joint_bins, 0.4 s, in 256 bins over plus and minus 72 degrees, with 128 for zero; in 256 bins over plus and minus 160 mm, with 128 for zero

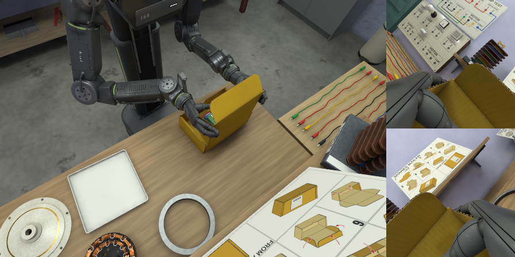R joints 9 26 -43 116 125 46 -16, 529 -73 198, 75 66 3, 66 -75 4, 81, tips 12 -11 103, 18 92 103, 3 90 106, -10 90 102, -24 88 86. L joints -8 -6 -14 116 -28 -17 108, 530 67 197, 74 -67 3, -67 -74 -4, 81, tips 13 10 103, 18 -93 103, 4 -89 105, -10 -90 103, -24 -88 86. Torso joints 753. Base. Camera 736 -383 778, -34 34 -88, 62 78 6

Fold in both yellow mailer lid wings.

124 155 137 128 131 85 152 255 128 128 128 128 126 128 128 128 128 128 128 128 128 128 128 138 186 115 129 166 138 147 255 128 128 128 128 129 129 128 128 128 128 128 128 128 128 128 128 128 128 128
